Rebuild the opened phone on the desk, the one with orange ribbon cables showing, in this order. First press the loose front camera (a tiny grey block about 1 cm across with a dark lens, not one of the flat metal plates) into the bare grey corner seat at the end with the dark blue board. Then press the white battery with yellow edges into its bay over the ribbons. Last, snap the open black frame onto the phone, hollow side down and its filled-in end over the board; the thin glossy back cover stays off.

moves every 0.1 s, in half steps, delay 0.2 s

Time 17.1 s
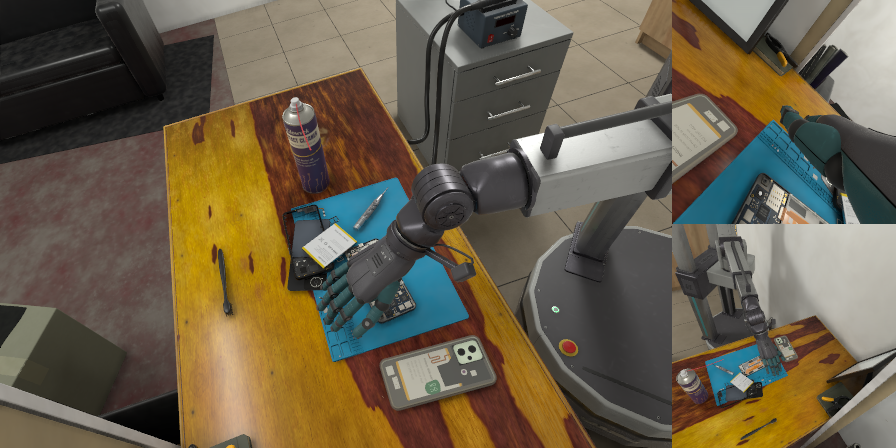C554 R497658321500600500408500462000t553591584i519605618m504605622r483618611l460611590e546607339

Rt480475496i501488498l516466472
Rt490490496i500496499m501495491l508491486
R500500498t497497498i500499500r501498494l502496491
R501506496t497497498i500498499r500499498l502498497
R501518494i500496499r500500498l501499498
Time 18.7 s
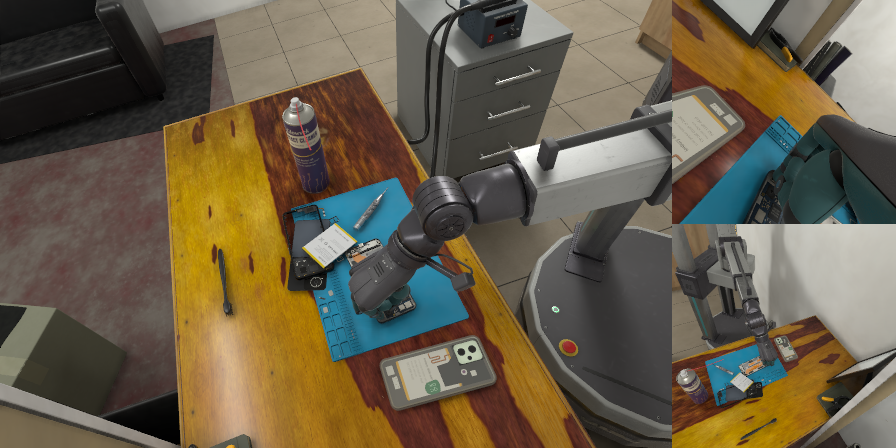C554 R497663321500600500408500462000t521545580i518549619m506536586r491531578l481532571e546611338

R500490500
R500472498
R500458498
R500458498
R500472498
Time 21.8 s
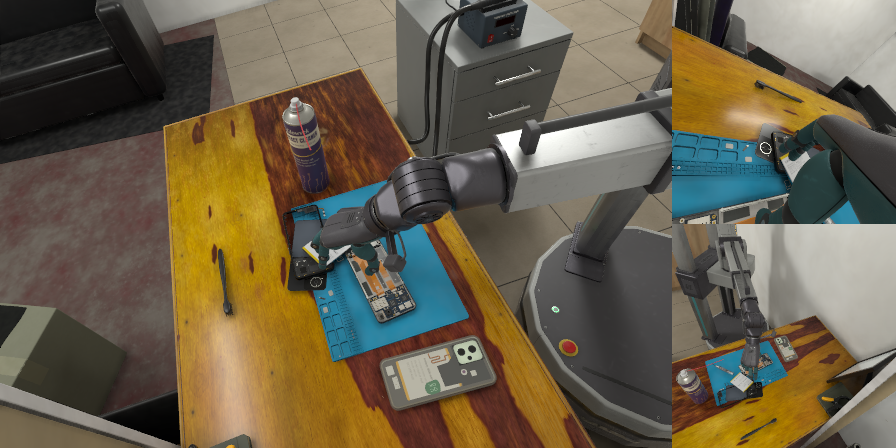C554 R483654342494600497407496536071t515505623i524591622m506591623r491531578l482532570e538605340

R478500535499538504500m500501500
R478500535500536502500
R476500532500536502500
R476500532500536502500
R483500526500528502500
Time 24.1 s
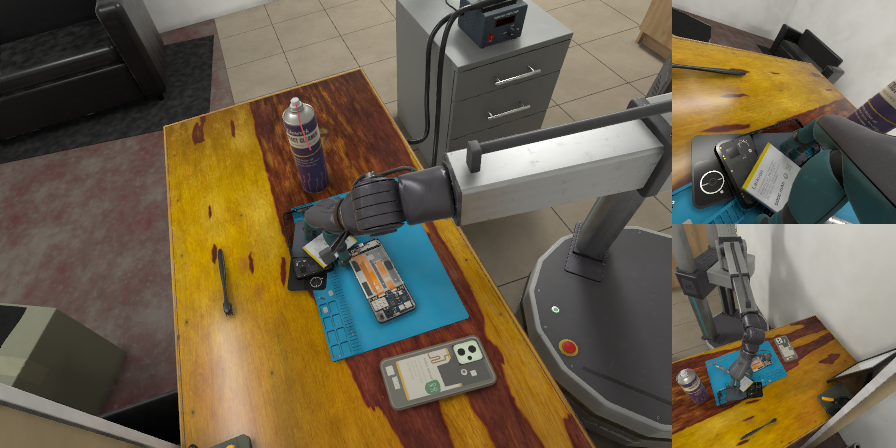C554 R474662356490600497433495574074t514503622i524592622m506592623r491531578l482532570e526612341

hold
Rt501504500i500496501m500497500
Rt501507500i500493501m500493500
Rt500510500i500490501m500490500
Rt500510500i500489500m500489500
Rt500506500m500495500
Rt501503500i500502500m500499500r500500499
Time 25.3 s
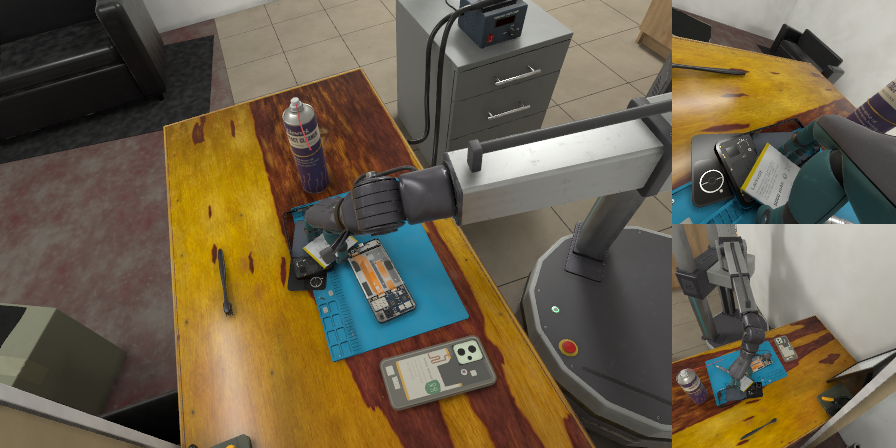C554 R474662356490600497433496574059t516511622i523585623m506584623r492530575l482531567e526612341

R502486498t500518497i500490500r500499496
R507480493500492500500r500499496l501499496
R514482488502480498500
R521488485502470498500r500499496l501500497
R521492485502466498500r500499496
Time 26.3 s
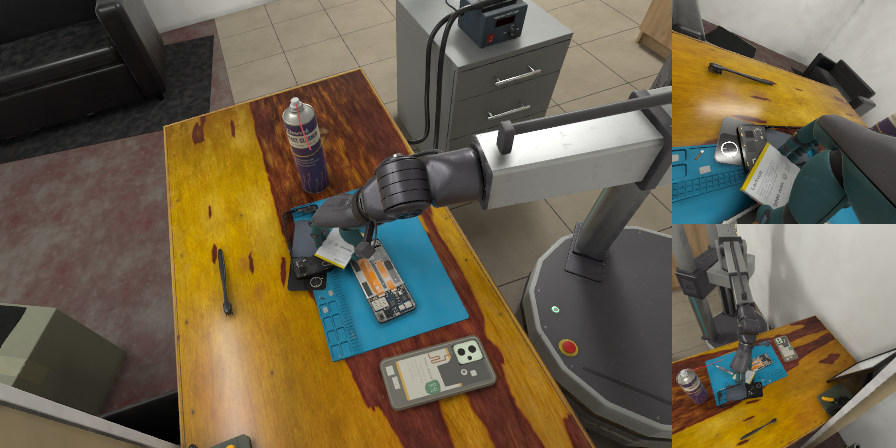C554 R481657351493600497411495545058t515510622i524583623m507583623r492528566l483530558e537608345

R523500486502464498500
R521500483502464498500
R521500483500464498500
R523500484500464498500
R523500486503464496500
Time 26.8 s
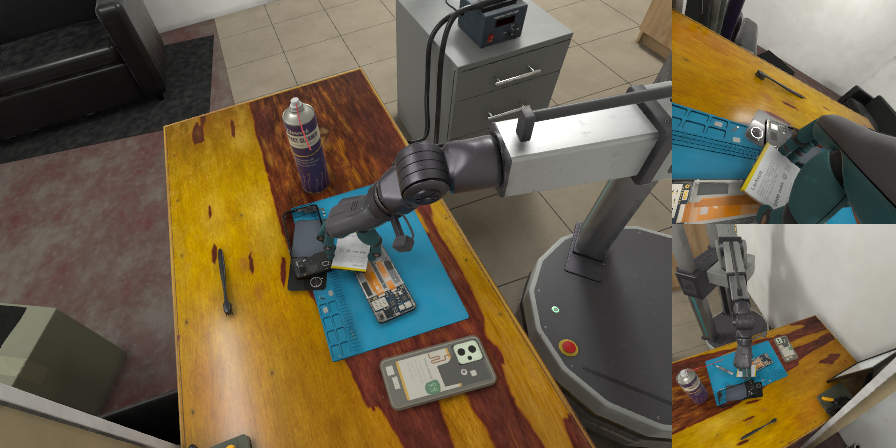C554 R487658347496600498401496512058t515510622i524583623m507583623r492528565l483531557e543608350

R523500484503464496500
R521500483500464498500
R523500484500464498500
R523500484503464496500
R516500489502474498500
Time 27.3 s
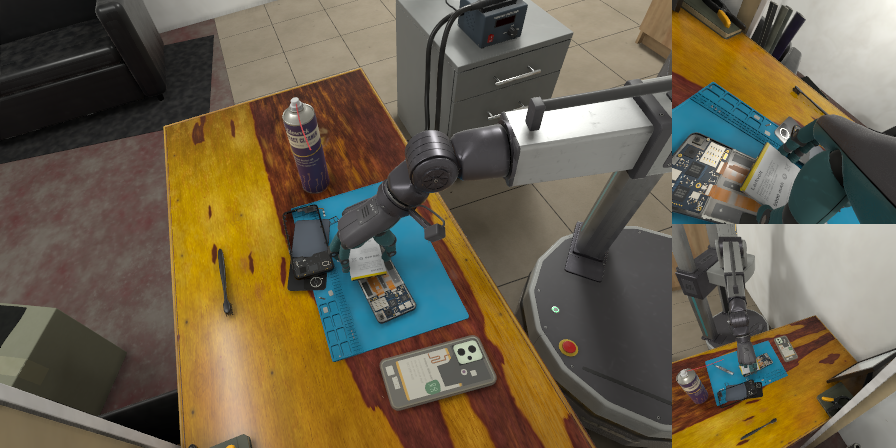C554 R493658344498600499402498479058t515510622i524583623m507583623r492528565l483531557e546607354

R507500493500488498500
hold
hold
R500500498500500500500
hold
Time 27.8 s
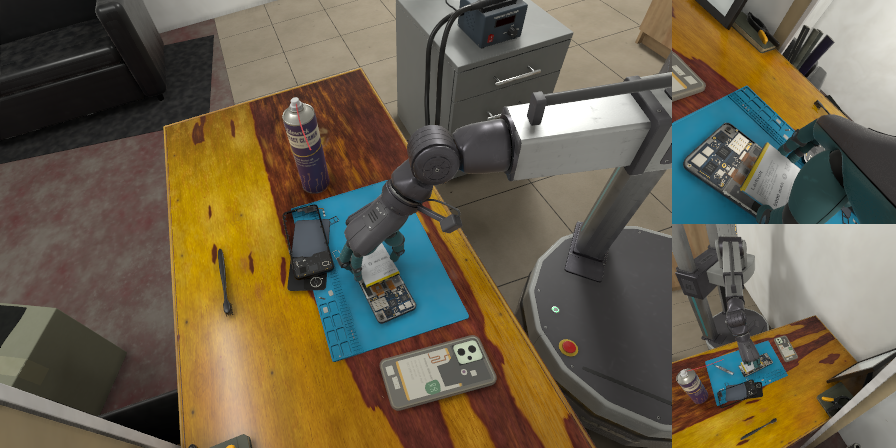C554 R496658342500600500407500464058t515510622i524583623m507583623r492528565l483531557e546607355

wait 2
R501506494502500500500
R502512490504502501500
R502512490504502501500
R501510494504500501500
R500508498
R500506498
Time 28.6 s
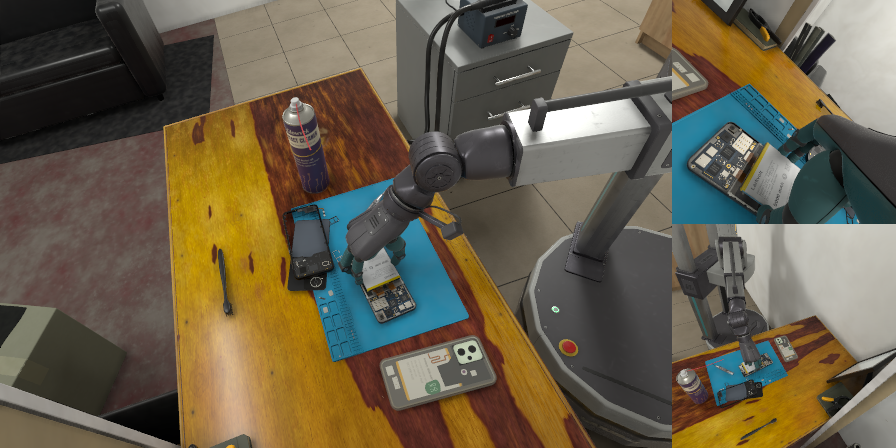C554 R497660341499600502406500465058t515510622i524583623m507583623r492528565l483531557e547609353

hold
hold
R498500498
hold
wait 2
Rt500509499i500496500m499494499l501500500
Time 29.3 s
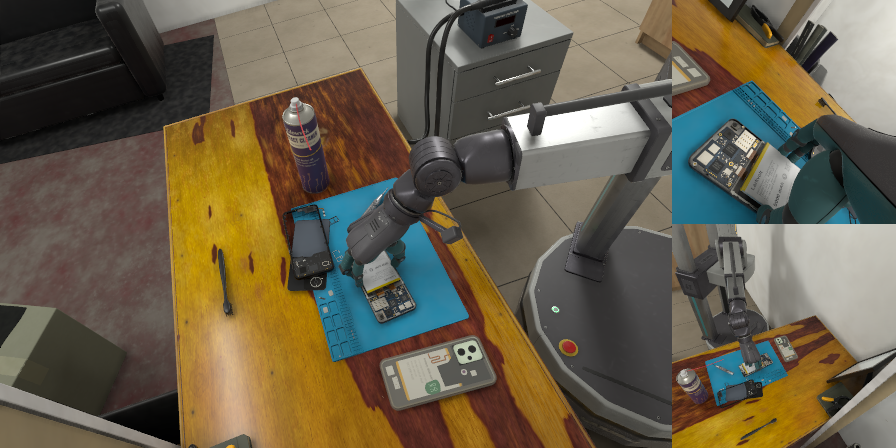C554 R496661341499600503407500464058t515510622i524583623m507583623r492528565l483531557e547610353

Rt499500500i500499500m500501500r500500501l500500501
Rt500499500i500501500r500500501l500500501
Rr500500499l500500501
Rt500499500i500501500m500501500r500500499l500500499
Rt500499500i500501500
Rt500497500i500503500m500503500
Rm500503500r500500501l500500502
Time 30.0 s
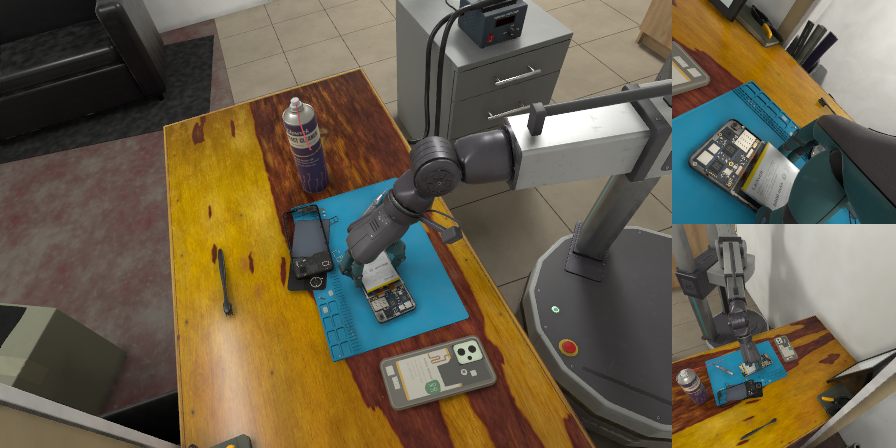C554 R496661341499600503407500464062t515508622i524585623m507586623r492528566l483531557e547610353

Rr500500504
Rt500500499r499502509l500501507
R500496498t500501500l500501510
R500490498r499502507l500501510
R500486498r500501503l500500503
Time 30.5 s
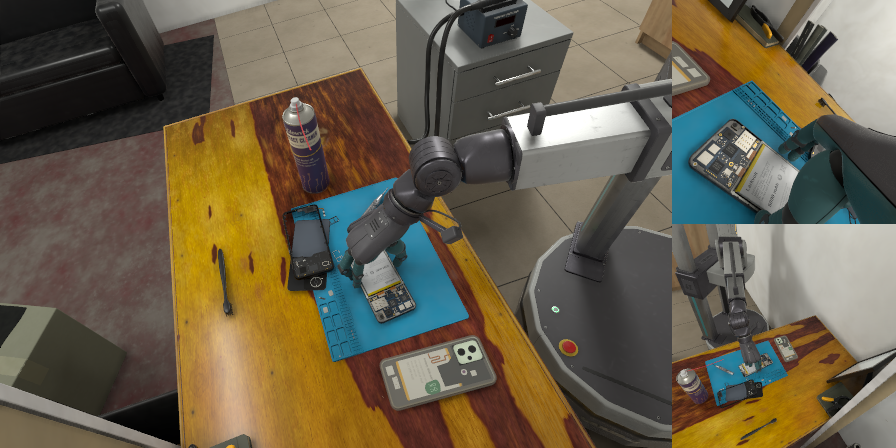C554 R496661341499600503407500464067t515506622i524588623m507589623r492529572l483531561e547610353

R500484498r500501503l500501502
R500488498l500501502
Rl500501504
hold
hold
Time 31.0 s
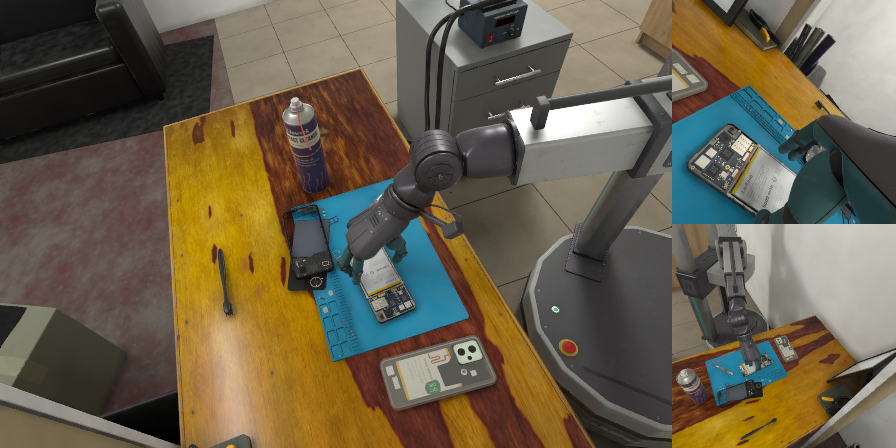C554 R497658341499600503407500464067t515507622i524588623m507589623r491531578l482532568e547607353

Rt500504500i500497500m500497500
R498498500t500507500i500494500m500493500
R498498502498500500500t500510500i500491500m500490500
R500500502t500506500i499500500m500497500
R500502502t500507499i499497500m499497499r500500498l500500499
R500502502500498500500t500494500i500499500m500498500r500500499l500500501
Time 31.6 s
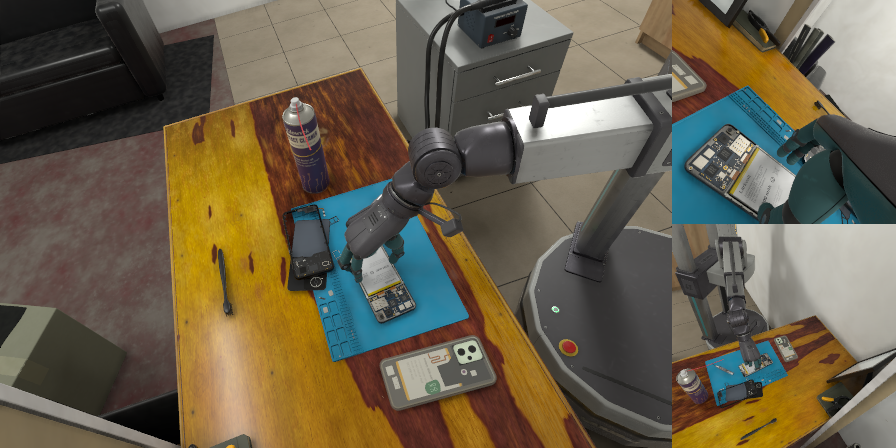C554 R496658341500600502407500464051t515515622i524581623m507580623r491531579l482532570e547607354

R498502502t500497500i500497500m500495500
R498502502498500500500t499500500i500497500
R500502502498500500500t500504500i500497500
Rt500505500i500497500
R500502500t500502500i500499500m500498500
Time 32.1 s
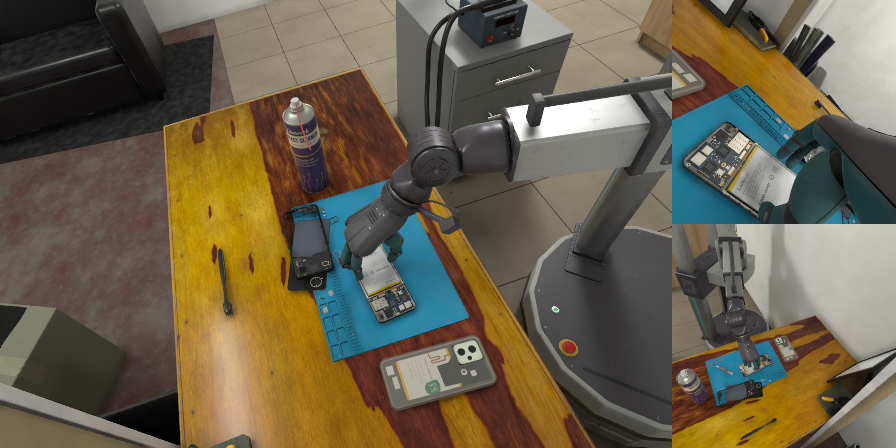C554 R496658342500600501407500464047t515515622i523578623m506576623r491531579l482532570e546608355

R498504502498498500500t501515496i499493499m500492498r500499497l501500498
R498506500t500499500i500499500m500501500r500500499l500501500
R500508498500500500500t500501500i500499500m500501500
R501510496t499494501i501502500m500504501
R500510498
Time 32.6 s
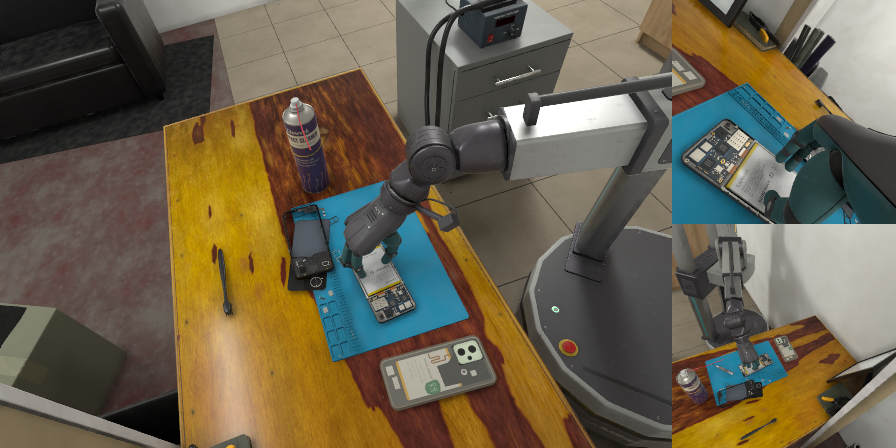C554 R496660343500600500407500463039t515521622i523575623m506574622r491531578l482532570e546609356

R500508498i500501500
R500510498m500501500
R500512498t500499501
R500516498t500499501m500502501
hold
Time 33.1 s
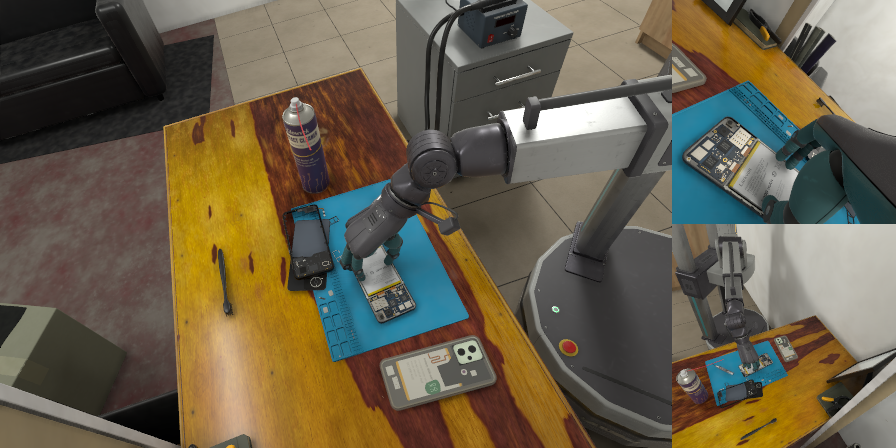C554 R496661343499600500407499463041t515520621i524576623m506575622r491532578l482533570e546610356

Rt500498501
hold
Rm500502501
R498512500t501495501i500502500m500505501
R494496501t501491501i500505500m500509501
R485480504500502500500t501486501i500509500m500515501
R464472510500506500500t500486500i500511500m500515500
R442476517500508500500t500490499i500510499
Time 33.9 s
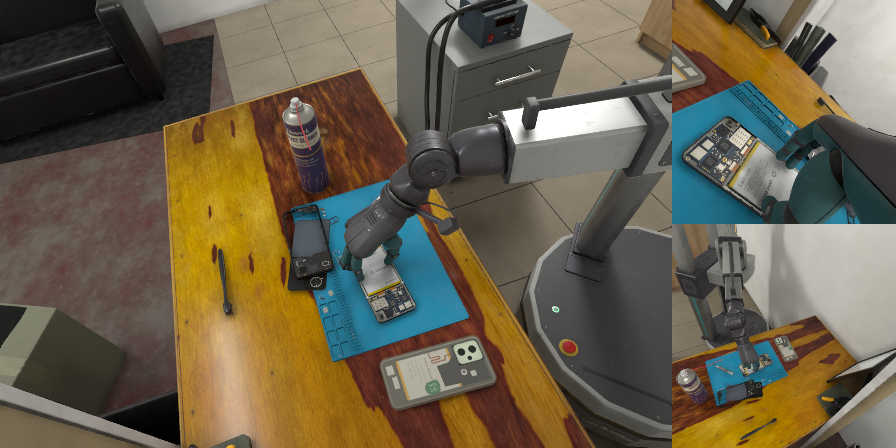C554 R495660343500600500407500463051t515515622i524579623m506581623r491532578l482533570e544608356

R425488522500510500500t499492499i500510498m500508499
R419496525500512500500t499492500i500510498m500507500
R423500525500510500500m500506500
R429500522502508502500t500496500
R444500517502508502500
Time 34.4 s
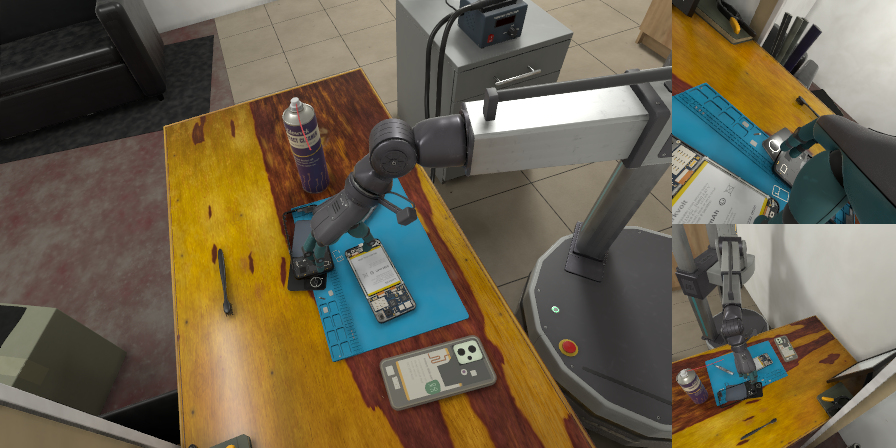C554 R478656348501600500404501471083t515499622i524596621m506597623r491532578l482533570e526606360

R458500511500506502500
R477498504500504502500
hold
R500500498502500500500
R500500498
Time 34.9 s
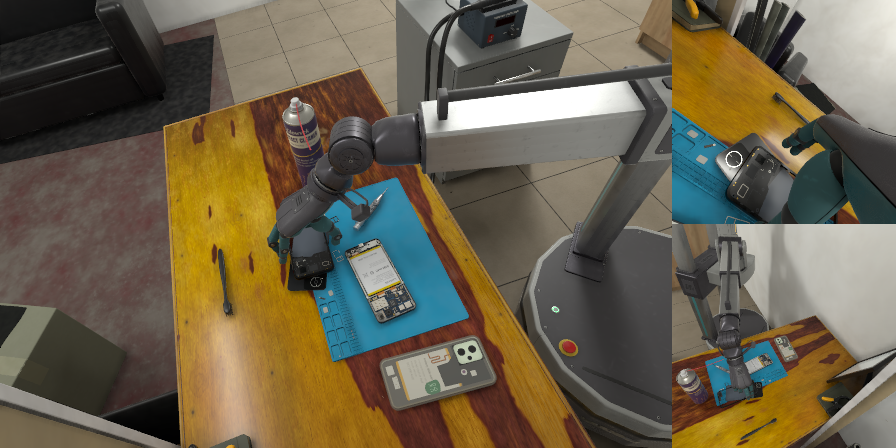C554 R466656352500600499403500476087t515496622i524598621m506599623r491532578l482533570e518606361

R500502498
R500510498
R500522500
R500524500
R500520498
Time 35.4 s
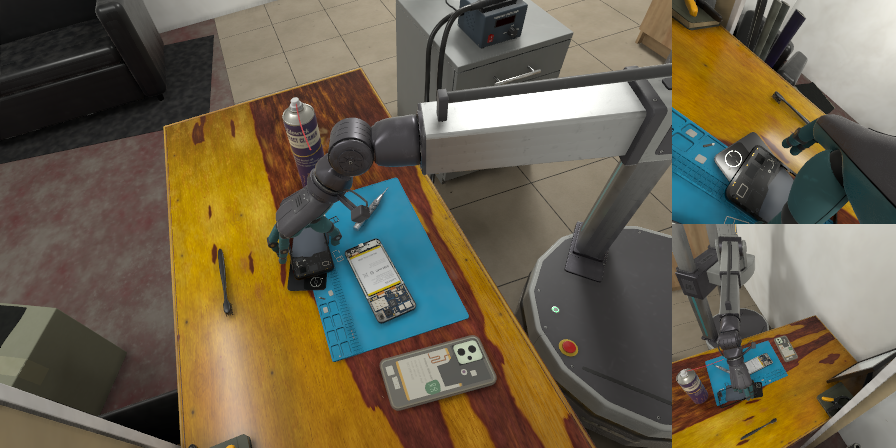C554 R466658352500600500403500476087t515496622i524598621m506599623r491532578l482533570e518608361

R500514498
R500510498
R500506498
hold
hold
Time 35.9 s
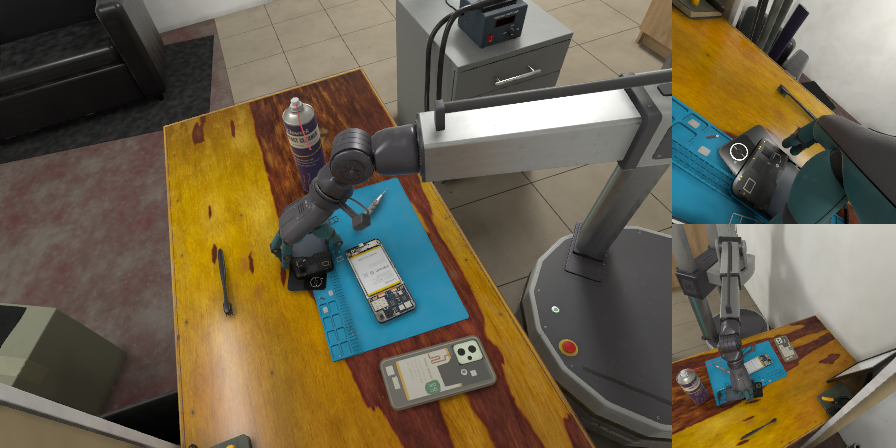C554 R466662353500600500403500476087t515496622i524598621m506599623r491532578l482533570e518611362

hold
Rt500504500i500497501m500497500
Rt500507500i500494502m500493500
Rt500510500i500491502m500490500
Rt500511500i500489501m500489500
Rt500503500i500499500m500499500
Rt500509501i500497501m500498500r500499497l501499498
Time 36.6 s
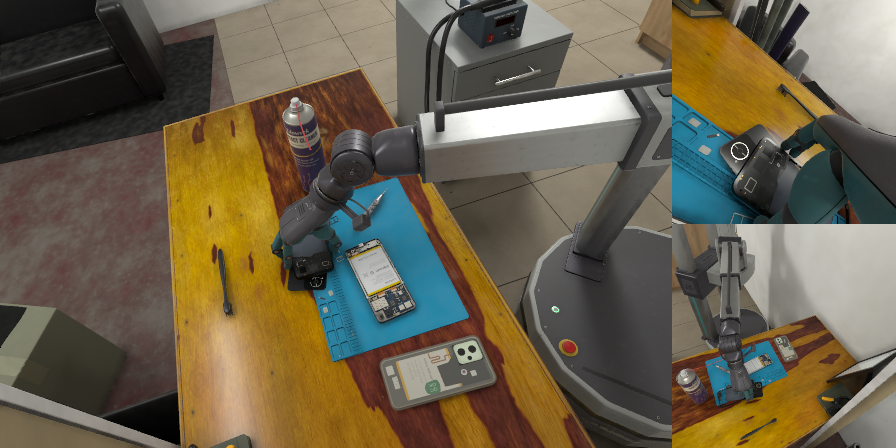C554 R466663353500600500403500476074t515503622i524592622m506592623r491532578l482533570e518611362

Rt501517500i499494501m500495500r500499496l501499496
Rt501519500i499492502m500492500r500499496l502499496
Rt501520498i499488501m500489499r500499496l502500496
Rm500488499r500499496l502500496
R500494498r500499496l501499496
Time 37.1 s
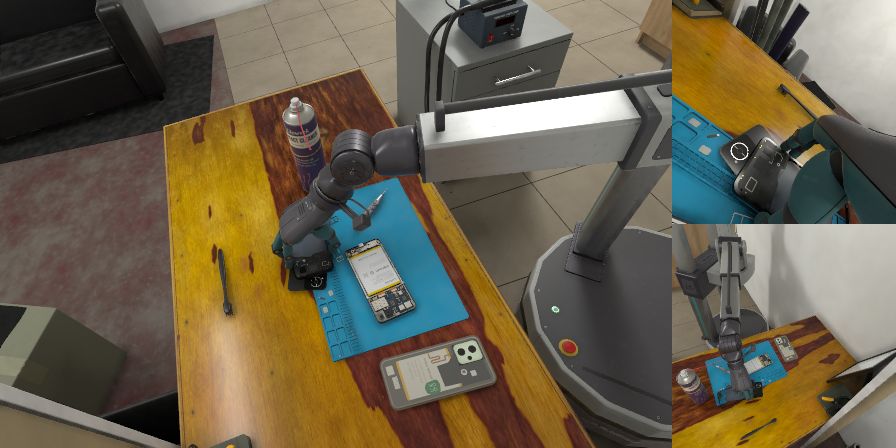C554 R466662353500600500403500476072t515505622i523592622m506592623r491531575l483531566e518611362

R503484496r500499496l501499496
R512478490i500490501m499490499r500499496l500499496
R528476478500496500500
R548482466500492500500r500499496l500500498
R567490455500490500500
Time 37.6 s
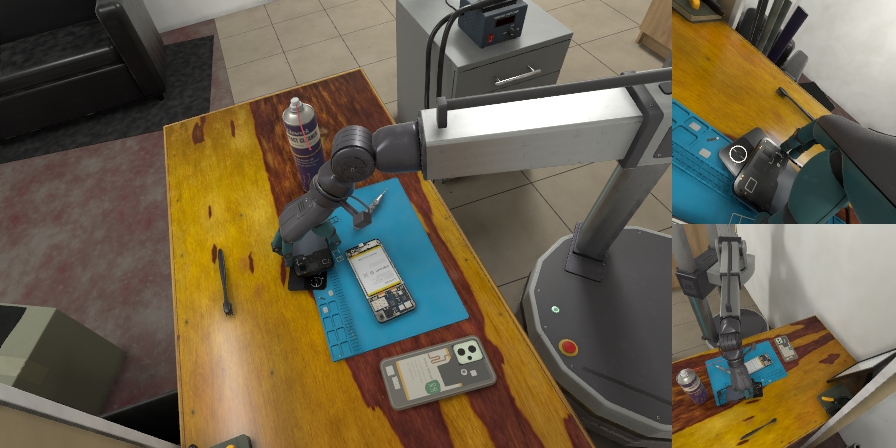C554 R468659351500600500403500476072t515504622i524591622m506591623r492529569l483530559e520608360

R578496448500488500500r500500496l500501498
R580498447500486498500
R573500452500488498500
R557500461500492498500r500500497
R539500472500494498500
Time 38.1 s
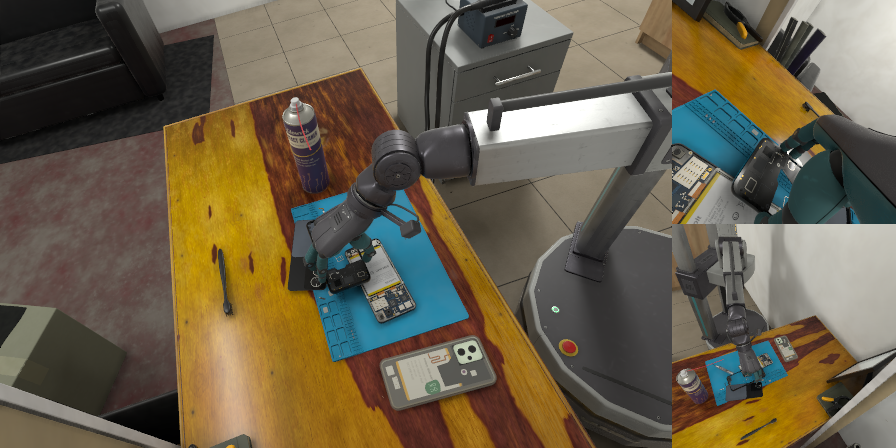C554 R487657340500600500406500466072t515504622i524591622m506591623r492529565l483531556e538607352

R516500487
hold
hold
hold
R510502488502500498500
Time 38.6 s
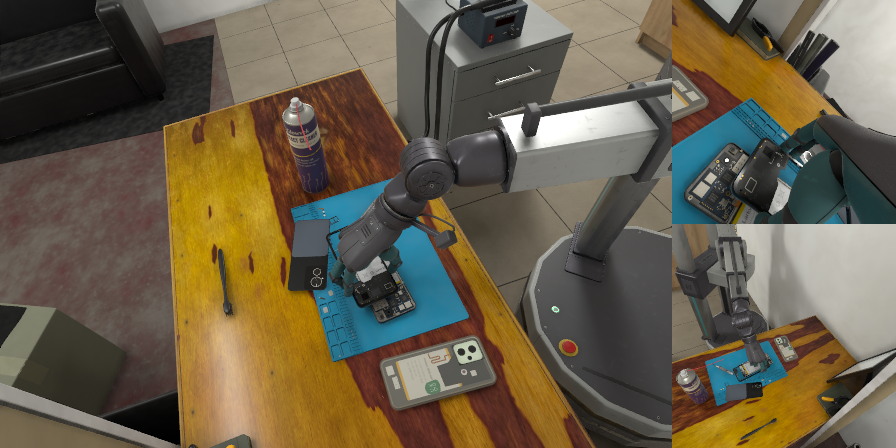C554 R493658335500600500407501463072t515504622i524591622m506591623r492528564l483531556e543607350

R520504477505500497500
R527504472507500495500
R525504474507500495500
R520506479
R513510484
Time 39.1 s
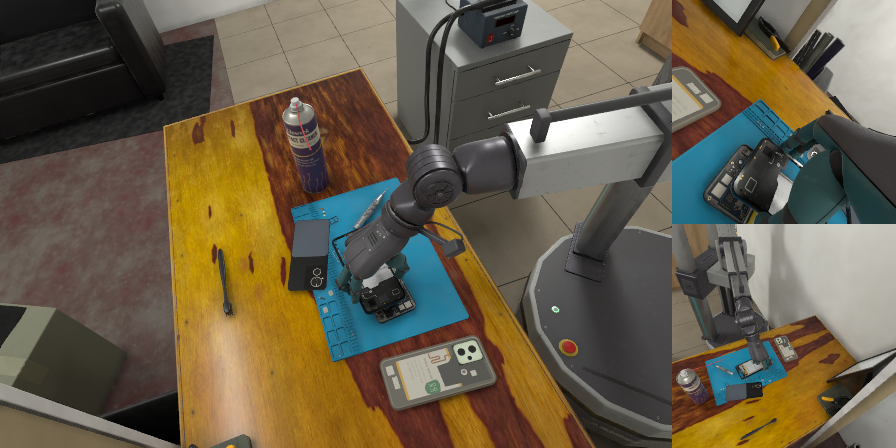C554 R498658331503600504407504463072t515504622i524591622m506591623r492528564l483531556e546607344

R508510489
R503508494
R500508498
R500508500
R502506500
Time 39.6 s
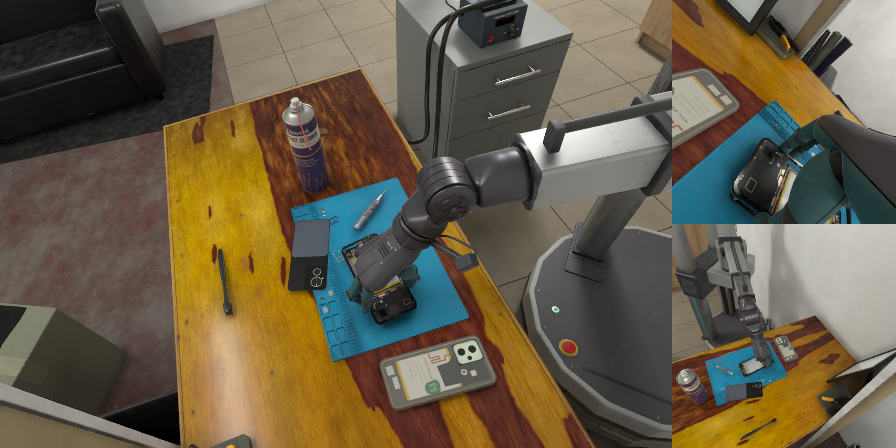C554 R501661328504600505407505463072t515504622i524591622m506591623r492528564l483531556e548608342

R504502503
R503500505
R503500507
R501502504498500500500
R500502500496500501500
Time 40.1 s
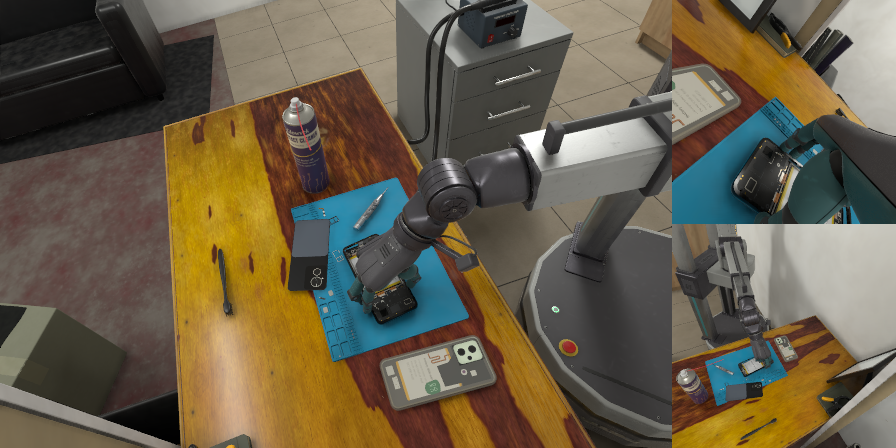C554 R501662330504600505407505463072t515504622i524591622m506591623r492528564l483531556e549609343

R502504500493500505500
R502504500493500507500
R500502500495500505500
hold
R500500498
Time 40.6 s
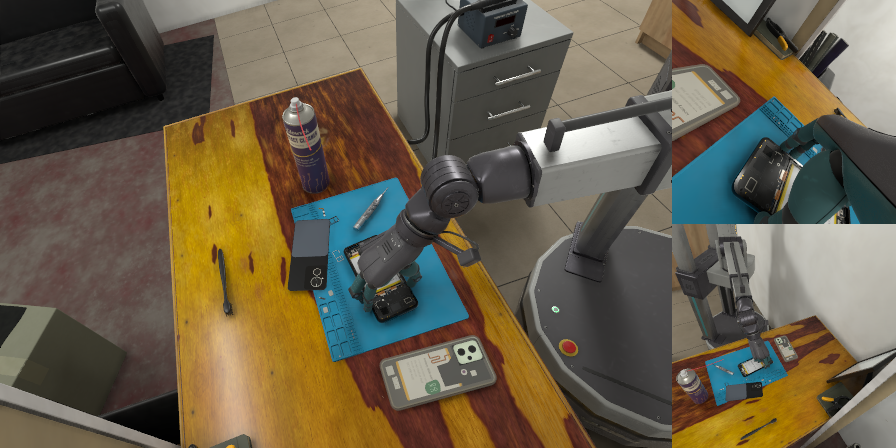C554 R501662330500600500407500463072t515504622i524591622m506591623r492528564l483531556e551611346

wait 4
R500502498
Ri498489502m501490500
hold
hold
hold
